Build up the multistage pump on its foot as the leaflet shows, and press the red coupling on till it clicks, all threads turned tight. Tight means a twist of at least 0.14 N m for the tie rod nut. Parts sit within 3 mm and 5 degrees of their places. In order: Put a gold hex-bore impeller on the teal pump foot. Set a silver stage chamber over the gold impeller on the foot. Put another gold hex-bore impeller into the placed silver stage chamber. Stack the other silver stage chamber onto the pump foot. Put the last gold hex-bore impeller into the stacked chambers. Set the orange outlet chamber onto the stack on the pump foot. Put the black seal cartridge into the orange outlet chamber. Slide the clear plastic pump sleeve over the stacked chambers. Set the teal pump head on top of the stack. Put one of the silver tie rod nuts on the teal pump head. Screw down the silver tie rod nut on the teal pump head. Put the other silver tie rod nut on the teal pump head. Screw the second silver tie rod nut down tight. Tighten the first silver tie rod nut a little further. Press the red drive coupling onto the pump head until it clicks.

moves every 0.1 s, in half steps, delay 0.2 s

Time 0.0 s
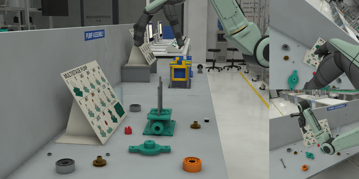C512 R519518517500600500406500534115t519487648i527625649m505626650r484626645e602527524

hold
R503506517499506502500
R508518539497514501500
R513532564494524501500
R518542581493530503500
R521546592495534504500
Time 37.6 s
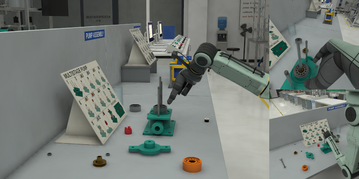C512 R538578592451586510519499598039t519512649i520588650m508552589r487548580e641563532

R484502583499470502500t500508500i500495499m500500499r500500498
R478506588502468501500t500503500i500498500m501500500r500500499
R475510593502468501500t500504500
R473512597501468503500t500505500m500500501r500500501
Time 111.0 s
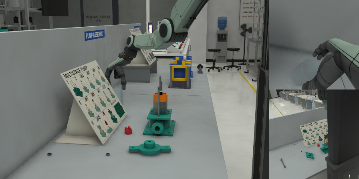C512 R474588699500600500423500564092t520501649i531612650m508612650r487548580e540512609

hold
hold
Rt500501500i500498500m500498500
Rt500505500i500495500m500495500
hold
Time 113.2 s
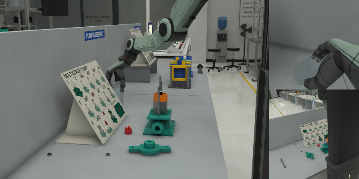C512 R474590699500600500423500564067t520512649i531599650m508598649r487549572e540511610

R500460500r500501497
R501462498
R500476500
R500492500r500501499
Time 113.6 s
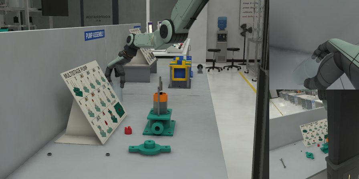C512 R474583699500600500423500564067t520512649i531599650m508598650r487550569e541513608

hold
hold
B498500500
B490500500
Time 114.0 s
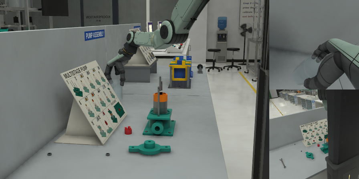C512 R474581699500600500423500564067t520512649i531599650m508598650r487551568e541513608

B480500500
B470500501
B461500501
B453500501
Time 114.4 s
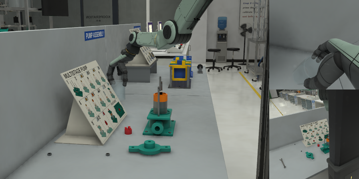C512 R479582698500600500423500564067t520512649i531599650m508598650r487551567e545513607

B447500501
B444500501
B442500501
B443500501
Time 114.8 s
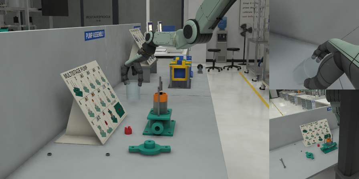C512 R504581693500600500423500564067t520512649i531599650m508598650r487551567e571513602

B446500501
B450500501
B456500501
B464500501
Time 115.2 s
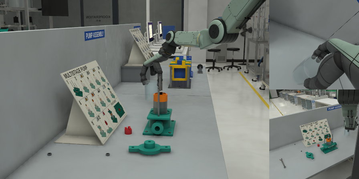C512 R527581688500600500423500564067t520512649i531599650m508598650r487551567e594513597

R496500499501500498500 B474500500
B484500500
hold
hold
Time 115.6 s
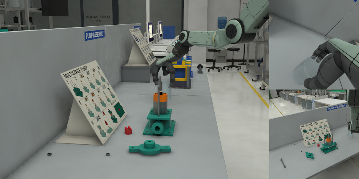C512 R539581686500600500423500564067t520512649i531599650m508598650r487551567e605513595

hold
hold
hold
hold
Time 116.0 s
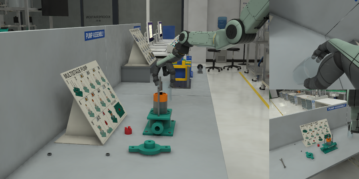C512 R538582685500600500423500564067t520512649i531599650m508598650r487551567e606513595

hold
hold
R497486479
R497468457500498500500
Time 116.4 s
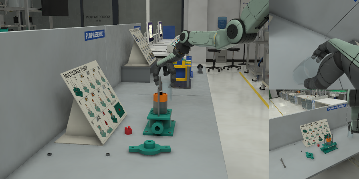C512 R539581685500600500423500564067t520512649i531599650m508598650r487551567e606513595

R498458441500496500500
R496452433500496500500
R493448426498496499500
R492444421498494499500
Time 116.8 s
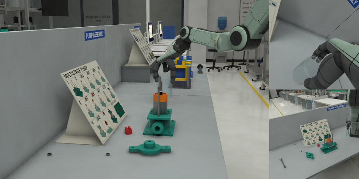C512 R538573674500600501422499562067t520512649i531599650m508598650r487551567e609522585

R491442418497494501500
R494440415497494501500
R494440415
R493440416497496498500
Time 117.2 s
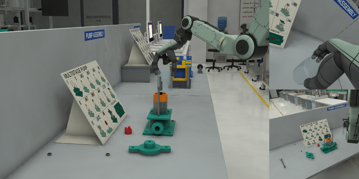C512 R536562659500600501419499559067t520512649i531599650m508598650r487551567e611527577

R493440416497494498500
R493440416498494499500
R493442416498494499500
R491440415496494499500
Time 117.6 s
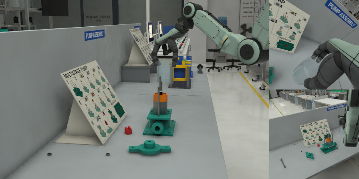C512 R535548640500600502417499556067t520512649i531599650m508598650r487551567e611531569

R492440414496494499500
R492444414498494499500
R494452415498494499500
R493460416497494498500
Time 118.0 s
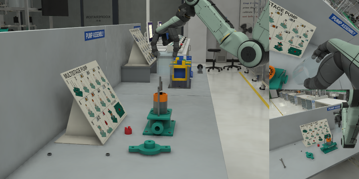C512 R534535622499600501415499553067t520512649i531599650m508598650r487551567e610533563

R494486439
R496516469
R499522487
R499510497
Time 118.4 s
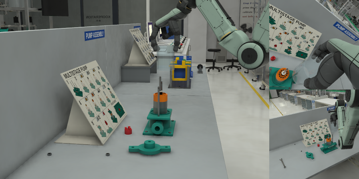C512 R532530606500600501414500551067t520512649i531599650m508598650r487551567e608533558

R500502500
hold
hold
R492500483
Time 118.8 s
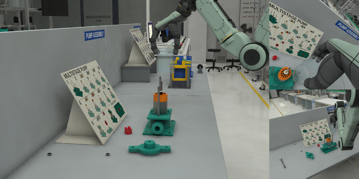C512 R532532606500600500414500550067t520512649i531599650m508598650r487551567e610534557

R480500461502500501500
R472510448
R470522444
R480542458
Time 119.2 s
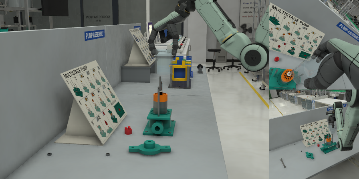C512 R528533599500600501414500551067t520512649i531599650m508598650r487551567e609535553

R492562483
R501574498
R502574504
R502572501
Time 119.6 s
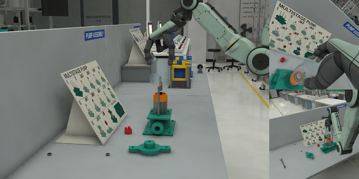C512 R525544593500600501414500550067t520512649i531599650m508598650r487551567e613537548

R501572498502500501500
R500562500
R502548501
R502536501
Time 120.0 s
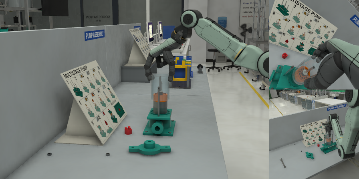C512 R526560593500600501414500550067t520512649i531599650m508598650r487551567e621540544

R500526500
R500522500
R501524498
R500524500
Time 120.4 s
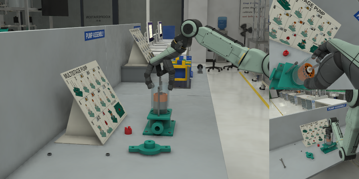C512 R526568594500600501414500550067t520512649i531599650m508598650r487551567e624540542

R500522500
R500512500
hold
hold
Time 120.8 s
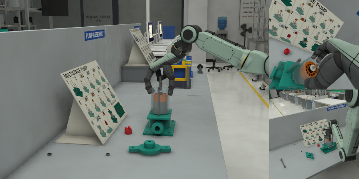C512 R526573594500600501414499550067t520512649i531599650m508598650r487551567e625541541

R500502500t501522498i498488499m500489498
Rt500505500i500497500m500497500
Rt500499500i500501500m500501500
hold
Rt500499500i500501500m500501500
hold
Rt500497500i500503500m500503500
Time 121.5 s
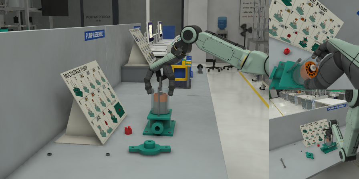C512 R526573594500600501414499550071t520510649i531601650m508600650r487551567e626541541

Rt500494500i500507500m500508500r500498504
Rt500492500i500510500m500511500r500497507
Rt500492500i500509500m500510500r500498509
Rt500495500i500505500m500505500r500499507
Rt500498500r500500505
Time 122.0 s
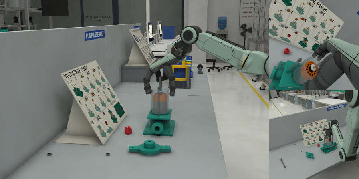C512 R526573594500600501414499550088t519503649i531610650m508610650r487549573e626541541

hold
hold
R500476500
R500448500t500501500i500498500m500499500
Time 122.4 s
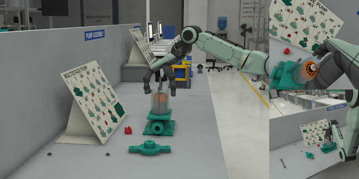C512 R526573594500600501414499550094t519499649i531613650m508613650r487548579e626541541

R500430500t500504500i500495500m500495500
R499426494500504500500t500507500i500492500m500492500
R496438466498512499500t500510500i500490500m500490500
R491458437498518499500t500511500i500490500m500489500
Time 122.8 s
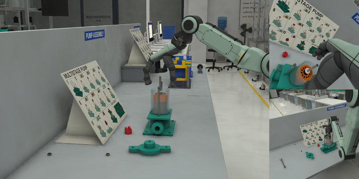C512 R526561593499600501414499551088t519502649i531609650m508610650r487548579e623540543

R489492414500520500500t500510500i500489500m500489500
R489518404500522500500t500510500i500495500m500495500
R488532401498522499500t500502500i500495500m500495500
R487538406498520499500t500502500
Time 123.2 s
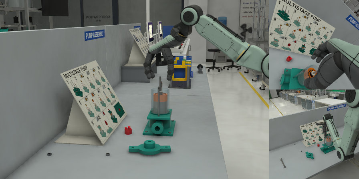C512 R524555579499600501422499562062t519514649i531596650m508596650r487549579e621540540

R488542409498520499500t500499500i500499500m500499500
R488544409498520499500t500509499i499496500m500496499r500500499
R490546410500520500500t500501500i500499500m501500500r500500501
R488550413500520500500t500503500i500498500m500498500
